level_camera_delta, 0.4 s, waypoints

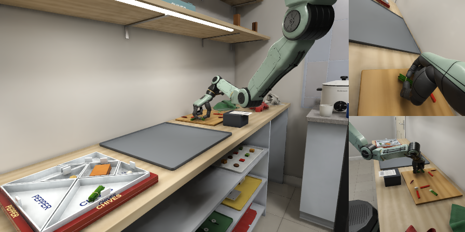R 162 313 1304, 0 100 0, -98 -1 -19, 4, tips 22 39 128, 24 70 130, 8 52 82, -13 49 73. Base. Camera 333, -1 21 98, 100 4 0

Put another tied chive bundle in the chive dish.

R500484500500500500496t500503499i500498499m500501497r500501498 B500500500
